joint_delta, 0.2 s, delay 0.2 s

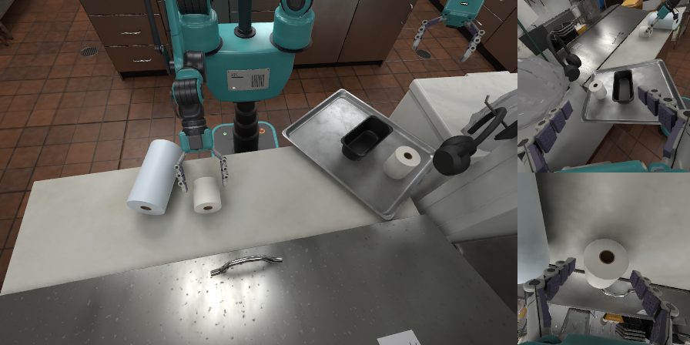R joints 2 39 163 5 48 -7, 623 -184 57, 67 4 -74, -5 100 0, 101. L joints 70 25 128 59 105 72, 385 520 275, 69 -52 -50, -66 -74 -14, 116. Torso joints 256. Camera 962 -101 684, -50 10 -86, 14 99 4

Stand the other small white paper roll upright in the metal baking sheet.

R497562507497501504500 L501500501500501499500
